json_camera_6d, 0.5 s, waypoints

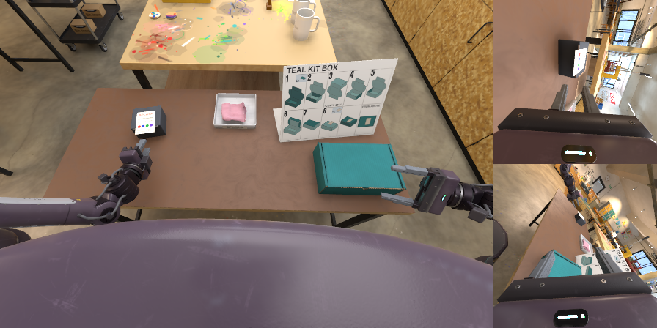R 400 53 553, -91 -19 37, -1 -89 -46, 80. L -370 -63 727, -8 -66 75, -6 -75 -66, 28. Base. Camera 739, 0 -45 -89
{"right": {"position": [0.400, 0.053, 0.553], "rotation": [-0.416, 0.423, -0.805, -0.006, -0.886, -0.463], "gripper": 0.080}, "left": {"position": [-0.370, -0.063, 0.727], "rotation": [-0.995, 0.099, -0.018, -0.063, -0.747, -0.662], "gripper": 0.028}, "base": [0.000, 0.000, 0.000]}

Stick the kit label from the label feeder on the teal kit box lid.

{"right": {"position": [0.400, 0.053, 0.553], "rotation": [-0.416, 0.423, -0.805, -0.005, -0.886, -0.463], "gripper": 0.080}, "left": {"position": [-0.405, -0.075, 0.736], "rotation": [-0.992, 0.117, -0.057, -0.040, -0.690, -0.723], "gripper": 0.028}, "base": [0.000, 0.000, 0.000]}
